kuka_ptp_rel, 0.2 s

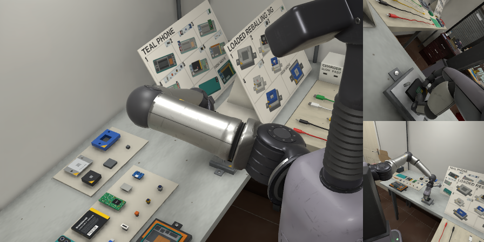R joints 106 42 -71 104 -137 65 -71, 2 -474 25, 0 0 -100, -62 79 0, 10, tips 14 23 90, 15 54 91, 6 36 61, -8 34 54. Torso joints 790. Base. Camera 454 375 900, -27 -74 -61, -92 38 -6

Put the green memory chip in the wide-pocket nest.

PTP_REL {A1 0.68, A2 -2.49, A3 -3.27, A4 0.79, A5 -0.16, A6 3.27, A7 1.57}
GRIP(10.7)
